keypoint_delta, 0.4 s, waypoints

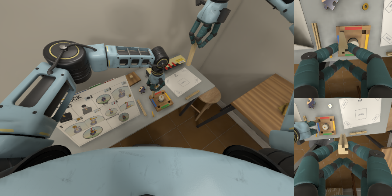R 220 245 412, 0 100 0, 91 0 41, 10, tips 19 -13 131, 19 14 131, -19 6 128, -19 -6 128. L 52 493 356, 1 100 4, 91 -2 41, 10, tips 19 13 131, 19 -14 130, -19 -6 128, -19 6 128. Base. Head 0 60. Camera 669, 0 87 50, 100 0 0

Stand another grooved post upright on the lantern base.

R497500500510500503491500495t499510496i500482492m500492496r500508496 L497500501491499496510499505t500489495i500514494m500506497r500493497 B500500500
